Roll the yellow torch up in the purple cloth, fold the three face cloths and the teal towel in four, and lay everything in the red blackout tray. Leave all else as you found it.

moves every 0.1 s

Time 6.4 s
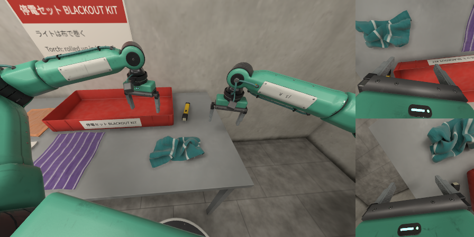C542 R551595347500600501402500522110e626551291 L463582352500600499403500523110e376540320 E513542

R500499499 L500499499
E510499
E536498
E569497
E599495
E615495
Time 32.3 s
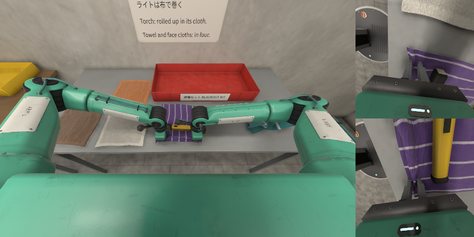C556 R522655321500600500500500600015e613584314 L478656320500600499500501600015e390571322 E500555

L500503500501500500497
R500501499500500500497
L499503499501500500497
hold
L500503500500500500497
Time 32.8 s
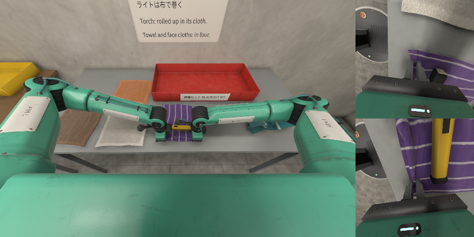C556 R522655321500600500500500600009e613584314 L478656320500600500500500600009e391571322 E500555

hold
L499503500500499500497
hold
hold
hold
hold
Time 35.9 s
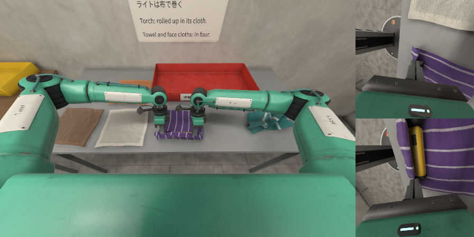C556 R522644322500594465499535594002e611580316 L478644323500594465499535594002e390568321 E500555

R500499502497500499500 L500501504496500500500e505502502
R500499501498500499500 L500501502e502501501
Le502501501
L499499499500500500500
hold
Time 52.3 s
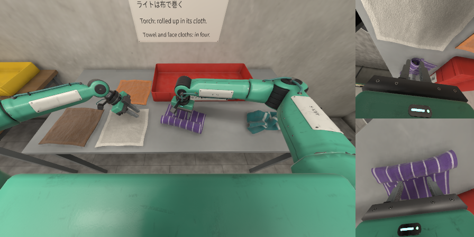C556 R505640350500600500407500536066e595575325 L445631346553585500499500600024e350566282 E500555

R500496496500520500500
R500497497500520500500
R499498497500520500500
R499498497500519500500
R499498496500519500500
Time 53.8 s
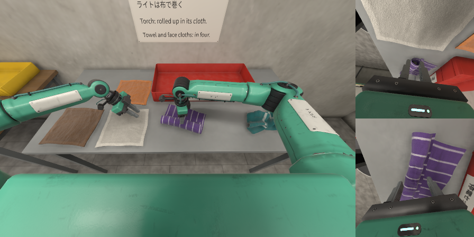C556 R503639346500600500489500599066e594579325 L445631346553585500499500600024e350566282 E500555

R500500497500519500500
R499501497500520500500
R499502497501519500500
R499505497501518500500
R499507497500516500500
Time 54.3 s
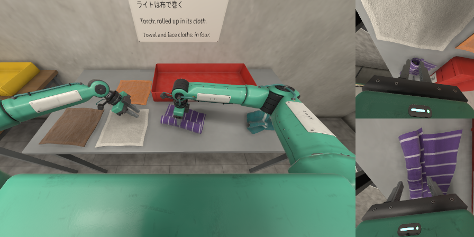C556 R502641345500600500523500597066e593581324 L445631346553585500499500600024e350566282 E500555

R500508498500513500500
R500507499500509500500
R501504499
R501501498500501500500
hold
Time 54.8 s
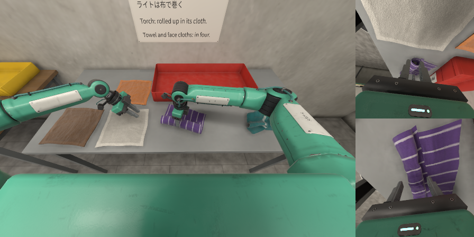C556 R502643344500600500534500594066e593584323 L445631346553585500499500600024e350566282 E500555

hold
R501507500
R501516501500499500500
R502520500
R502517500
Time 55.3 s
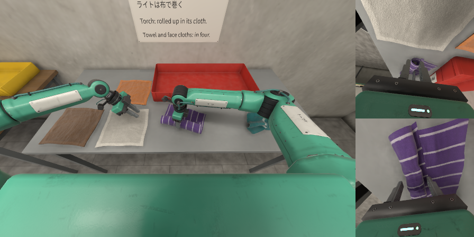C556 R502650345500600500533500594066e592586323 L445631346553585500499500600024e350566282 E500555

R501511500
R501504499500499500500
hold
hold
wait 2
R501498499
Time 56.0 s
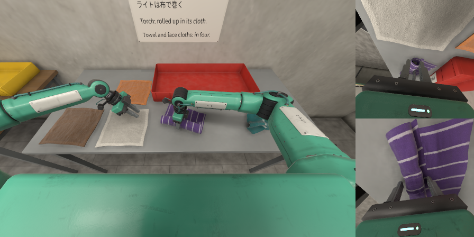C556 R502652345501600500532500595066e592588322 L445631346553585500499500600024e350566282 E500555

hold
hold
hold
R501499499501500500495
hold
R501499499500500501495
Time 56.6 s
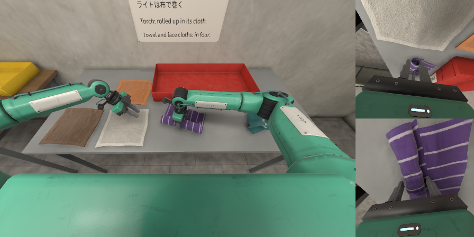C556 R502651345501600500532499595061e592587322 L445631346553585500499500600024e350566282 E500555

hold
R501500499500500500495
hold
R501499499500500500495
hold
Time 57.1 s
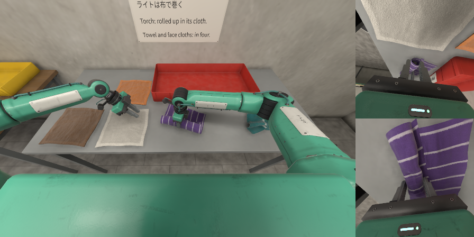C556 R502652345500600500532500595046e592588322 L445631346553585500499500600024e350566282 E500555

R501499500500500500495
hold
R501499499500500500495
hold
R501499499500500500495
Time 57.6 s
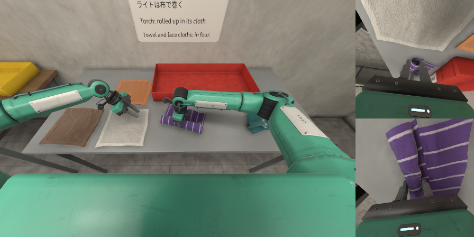C556 R502652345500600500532500595036e592588322 L445631346553585500499500600024e350566282 E500555

hold
R500499499500500500495
hold
R501499499500500500495
hold
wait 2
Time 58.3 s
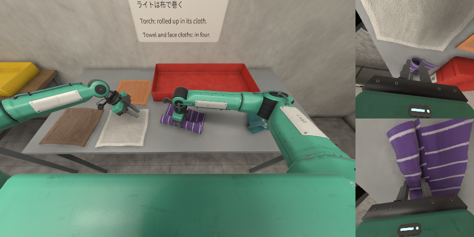C556 R502652345501600500532500595032e592588322 L445631346553585500499500600024e350566282 E500555

R500498493498497501500
R499498487495494501500
R499497483492491501500
R499497482489490501500
R499497481486490502500
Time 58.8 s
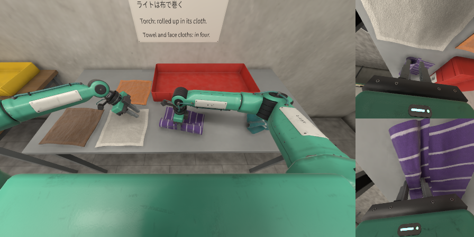C556 R502651339500599489521511597032e592588322 L445631346553585500499500600024e350566282 E500555

R499497482485490502500
R500497484485491502500
R499498485485492502500
R500498487484493502500
R500498489484495502500
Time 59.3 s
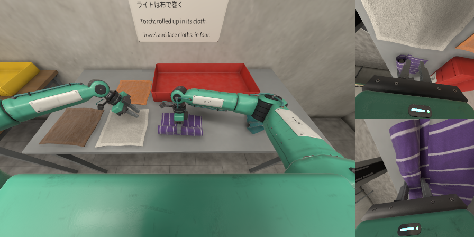C556 R501650331500591459504541591032e589591322 L445631346553585500499500600024e350566282 E500555

R501498492483497501500
R501498493483498501500
R501498495483499501500
R501498496483499500500
R500498496483499500500e483503503
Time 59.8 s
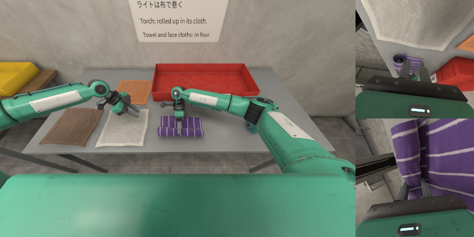C556 R501650328500576435501565576032e583596322 L445631346553585500499500600024e350566282 E500555

R500498496483499500500e484497505
R501497498484500500500e484494506
R501497498486500500500e486494505
R501497498489500501500e488495504
R501498498492500500500
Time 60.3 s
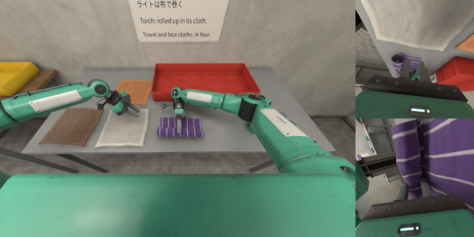C556 R501649327501556417500583556032e577593324 L445631346553585500499500600024e350566282 E500555

R501499499496500500500
R501499499
hold
hold
hold
R501499499500500500510
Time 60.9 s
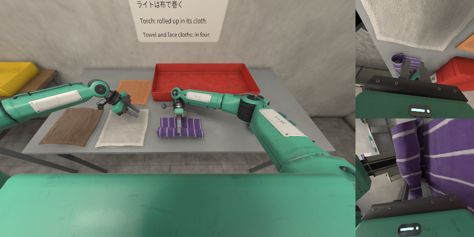C556 R501649327501553415500585553032e576594324 L445631346553585500499500600024e350566282 E500555

R501499499500500500506
hold
hold
Re497496502
R501496504e495490505
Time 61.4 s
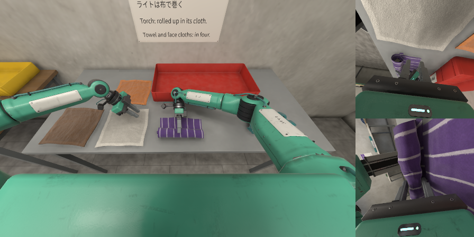C556 R501649327501553415500585553038e575593324 L445631346553585500499500600024e350566282 E500555

R501493509e492485507
R500491512e491487506
R500491512
R501491512
R501492511
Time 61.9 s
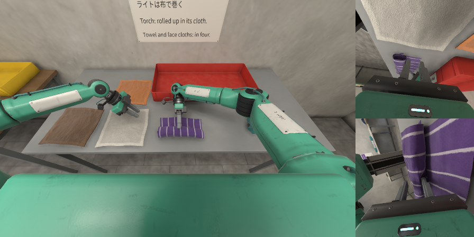C556 R501645333501553415500585553038e572587327 L445631346553585500499500600024e350566282 E500555

R501495506
hold
hold
hold
R501498498504500500526
R501496498509500500500
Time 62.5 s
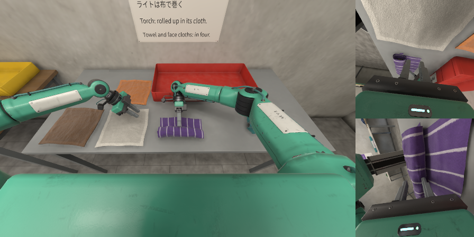C556 R501644335501554416500584554038e572586327 L445631346553585500499500600024e350566282 E500555

R501495497513500501500
R501494496516500501500
R501494496518500500500
R501494496518500500500
R501495496518500500500
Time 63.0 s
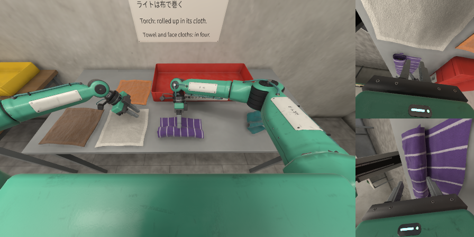C556 R501641334501576435500565576064e582578328 L445631346553585500499500600024e350566282 E500555

R501497496518500501500
R501499496517500501500
R501500496517500500500
R501501495518500500500
R501501495518500500500e508486500
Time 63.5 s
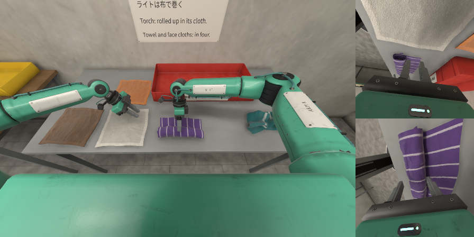C556 R501641332501593463499537593064e589571328 L445631346553585500499500600024e350566282 E500555

R501501495518500500500e507486500
R501501496517500500500e503486501
R501501496516500501500e504491500
R501500496515500501500e502494500
R501499497512500500500e499494501
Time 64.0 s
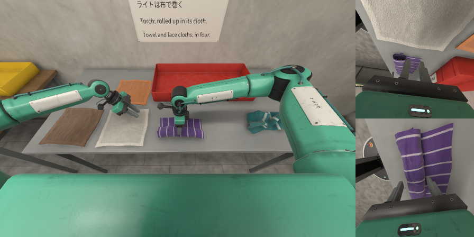C556 R501642330500600492499508600064e591565328 L445631346553585500499500600024e350566282 E500555

R501500498508500500500 Le501499502
hold
R501499499501500500500
hold
hold
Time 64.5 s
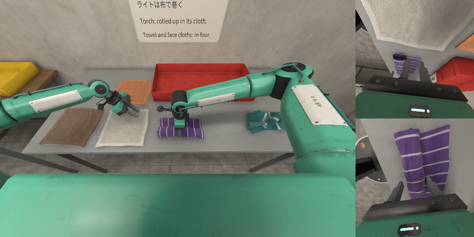C556 R501642330500600500499500600064e591563328 L445631346553585500499500600024e350566282 E500555

R500502499500500500495
R501505498
R501508498500500500495
R501510498
R501511498500500500495
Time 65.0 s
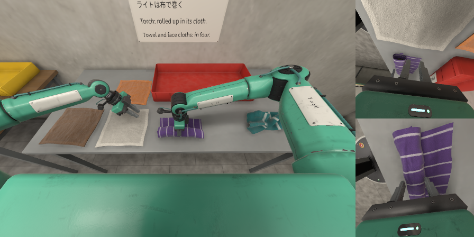C556 R501646330500600500499500600049e590565328 L445631346553585500499500600024e350566282 E500555

R501511499
R501510500501500500495
R501509499
R501507499
R501505499
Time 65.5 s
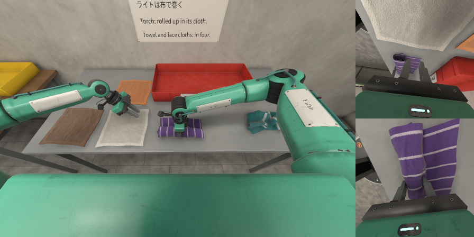C556 R501651330501600500499500600044e590568328 L445631346553585500499500600024e350566282 E500555

hold
hold
hold
R501499499500500500495
hold
R501499499500500501495
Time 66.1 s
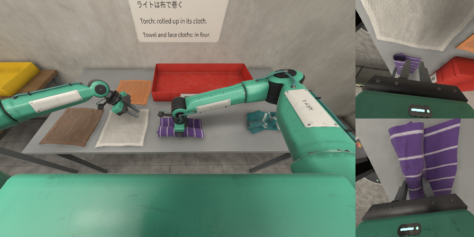C556 R501652330501600500499500600039e589569328 L445631346553585500499500600024e350566282 E500555

hold
R501500499500500500495
hold
R501500500500500500495
hold
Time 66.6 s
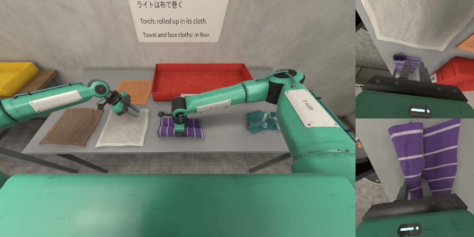C556 R501651330500600500499500600032e590569328 L445631346553585500499500600024e350566282 E500555

R501500499500500500495
hold
hold
R500499499496500500500
R501499498491500500500
R501499498487500500500
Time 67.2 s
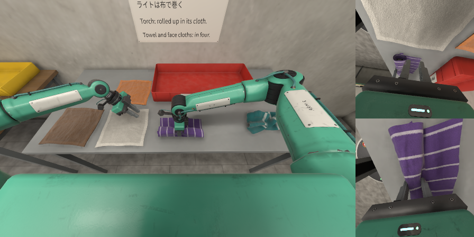C556 R501651330501600492500508600032e590569328 L445631346553585500499500600024e350566282 E500555

R501498498484500500500
R501498497482500500500
R500497496481500500500
R500497497482500500500
R500497497482500501500
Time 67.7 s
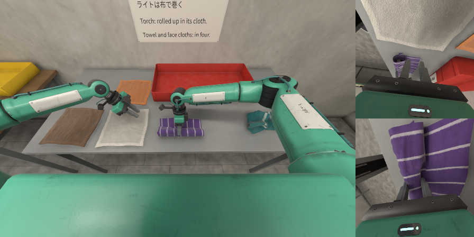C556 R501650329501592461500539592032e588574327 L445631346553585500499500600024e350566282 E500555

R501497497482500500500
R501496497482500500500
R500497497483500500500
R501498498483500500500
R501498498482500500500
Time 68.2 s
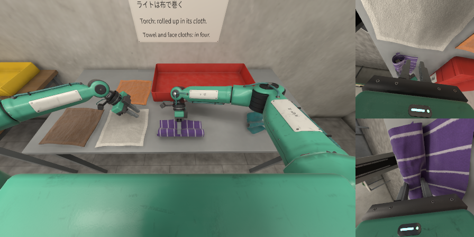C556 R501649328500575434500566575032e583581327 L445631346553585500499500600024e350566282 E500555

R501498498482500500500
R500498497484500500500
R501498498486500500500
R501498498489500500500
R501498499492500500500
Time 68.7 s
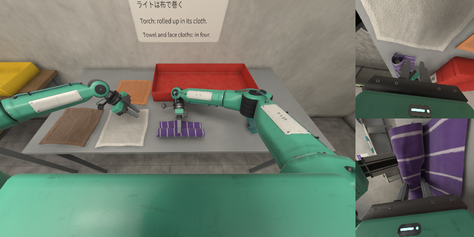C556 R501649327500555417500583555032e576588326 L445631346553585500499500600024e350566282 E500555

R501498499496500500500
hold
hold
hold
R501499499500500500510
R501499499500500500506
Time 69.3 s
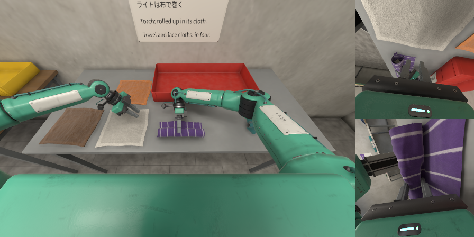C556 R501649327500553415500585553041e575589326 L445631346553585500499500600024e350566282 E500555

hold
hold
R500498502
R500495507
R501492511
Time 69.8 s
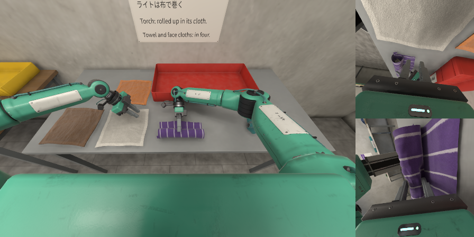C556 R501647329500553415500585553038e574589326 L445631346553585500499500600024e350566282 E500555

R501491512
R501491511
R501491511
R501493509
hold
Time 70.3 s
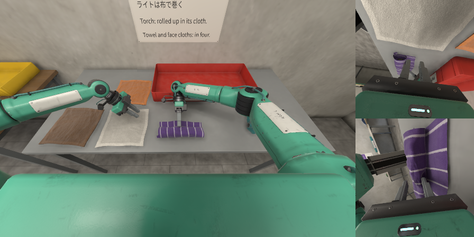C556 R501644335500553415500585553038e572586327 L445631346553585500499500600024e350566282 E500555

hold
hold
hold
R501498498504500500507
R501497497509500500500
R501495497513500500500e514483503
